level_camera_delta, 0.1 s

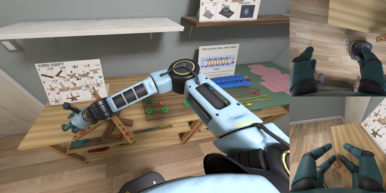R -337 410 220, -84 54 3, 4 1 100, 27, tips 19 -21 131, 19 21 131, -19 12 133, -19 -11 133. L -610 309 105, 0 100 0, 94 0 33, 112, tips 19 66 131, 19 -66 131, -19 -66 131, -19 66 131. Base. Head -19 46. Camera 591, 0 73 69, 100 0 0

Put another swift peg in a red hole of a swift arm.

Rt500500500i500500500m500500500r500501500 L500500500 B500500500 E500500
